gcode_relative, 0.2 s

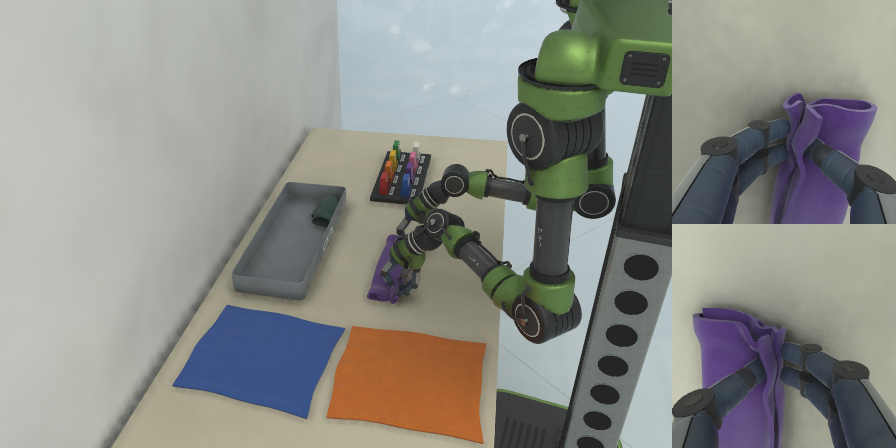R 433 -150 22, 14 5 -99, -94 -32 -15, 5, tips 0 -19 146, 12 5 147, -12 2 147. L 405 53 22, 15 2 -99, 98 13 15, 4, tips 0 19 145, 12 -3 146, -12 -2 145. Base. Camera 5 1274 1080, 36 -75 -55, -91 -40 -4

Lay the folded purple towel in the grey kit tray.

T1 G91 G1 X1.9 Y0.4 Z-0.1 A0.0 B0.0 C0.0 S0.0
T2 G91 G1 X2.2 Y0.0 Z-0.2 A0.0 B0.0 C0.0 S0.0
